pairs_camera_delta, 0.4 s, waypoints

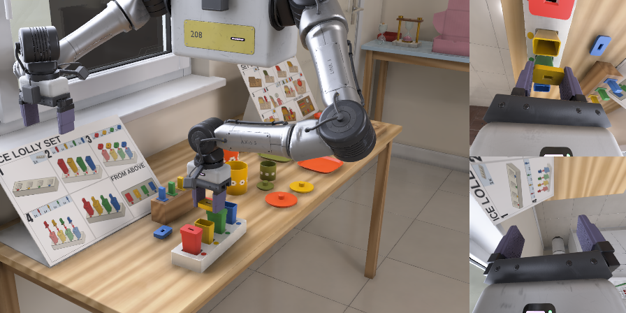R -410 -74 1250, -1 93 38, 88 19 -44, 94. L -62 112 1373, -1 92 38, -84 -22 50, 46. Base. Camera 747, 1 -92 -38

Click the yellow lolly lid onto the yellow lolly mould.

R: position x=+0 y=+0 z=+0 | L: position x=-9 y=+18 z=-24 rotation rx=-0.3 ry=-3.7 rz=-0.9 grip=-12 | base forward=+0 left=+0 turn_left=+0.0
